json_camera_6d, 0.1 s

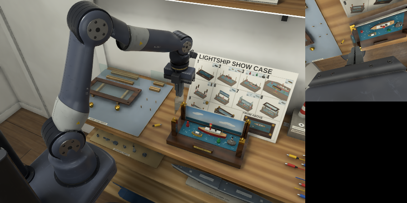R 107 -35 1029, 6 75 66, 89 25 -37, 2. Base. Camera 877, -6 -75 -66
{"arm": {"position": [0.107, -0.035, 1.029], "rotation": [0.445, -0.609, 0.657, 0.894, 0.253, -0.371], "gripper": 0.002}, "base": [0.000, 0.000, 0.000]}

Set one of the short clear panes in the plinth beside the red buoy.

{"arm": {"position": [0.108, -0.030, 1.032], "rotation": [0.453, -0.602, 0.657, 0.889, 0.253, -0.381], "gripper": 0.000}, "base": [0.000, 0.000, 0.000]}
